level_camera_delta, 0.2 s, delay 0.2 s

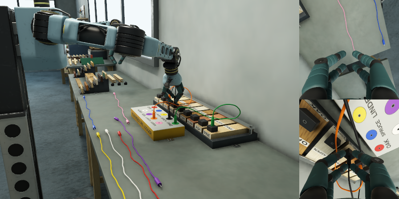R 110 315 1154, 11 95 29, -94 0 35, 14, tips 19 -15 131, 19 15 131, -19 9 130, -19 -9 131. L -202 192 1565, -1 100 -8, -100 0 8, 14, tips 19 15 131, 19 -15 131, -19 -15 131, -19 16 131. Base. Camera 419, 0 27 96, 100 2 0

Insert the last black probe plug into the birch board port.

R499498501500500500501t500500501i500500500m500510502r500492501 L499500500500500500499t500500500i500499500m500499500r500500500 B500500500
